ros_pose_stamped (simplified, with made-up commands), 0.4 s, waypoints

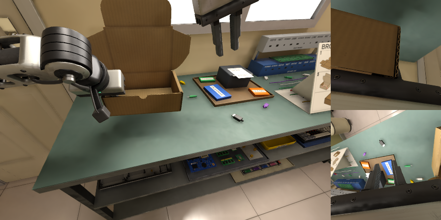R 479 -108 1041, 9 -36 -93, -20 91 -37, 26. L 438 206 902, 60 14 -79, -22 98 0, 9. Base. Head 6 41. Camera 124 8 1135, 75 8 -66, 10 -99 0
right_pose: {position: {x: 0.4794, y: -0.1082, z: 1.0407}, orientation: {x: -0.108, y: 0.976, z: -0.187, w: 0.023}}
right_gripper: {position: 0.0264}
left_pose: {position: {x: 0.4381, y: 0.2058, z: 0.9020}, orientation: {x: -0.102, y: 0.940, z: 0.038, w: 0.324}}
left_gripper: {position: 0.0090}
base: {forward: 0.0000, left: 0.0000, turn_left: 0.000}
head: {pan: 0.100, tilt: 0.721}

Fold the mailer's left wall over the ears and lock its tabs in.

right_pose: {position: {x: 0.4793, y: -0.1082, z: 1.0404}, orientation: {x: -0.108, y: 0.976, z: -0.187, w: 0.023}}
left_pose: {position: {x: 0.4381, y: 0.2058, z: 0.9020}, orientation: {x: -0.103, y: 0.940, z: 0.037, w: 0.324}}
left_gripper: {position: 0.0000}
base: {forward: 0.0000, left: 0.0000, turn_left: -0.031}
head: {pan: 0.098, tilt: 0.720}
